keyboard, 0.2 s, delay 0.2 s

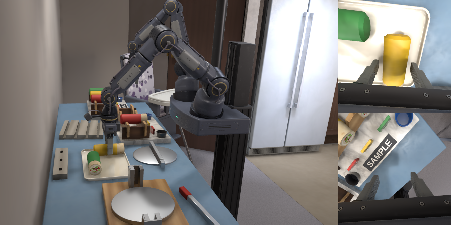R -192 419 1976, 0 100 0, 45 0 89, 65. L -220 555 1283, 0 100 0, -29 0 96, 65. Base. Camera 590, 2 29 96, 100 -6 0

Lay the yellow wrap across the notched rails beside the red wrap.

-
